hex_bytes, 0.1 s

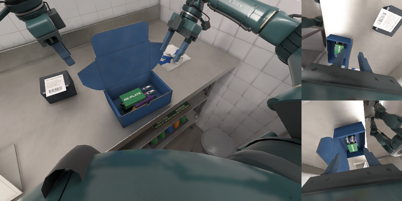R 71 298 468, -43 87 -27, 53 0 -85, 70. L -245 242 360, 13 99 10, -55 -1 84, 41. Base. Head -24 51. Camera 508, 0 78 63, 100 0 0

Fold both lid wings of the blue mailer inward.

81971B73C7FE89B7E263F7DC809833800800800A14800800800800800
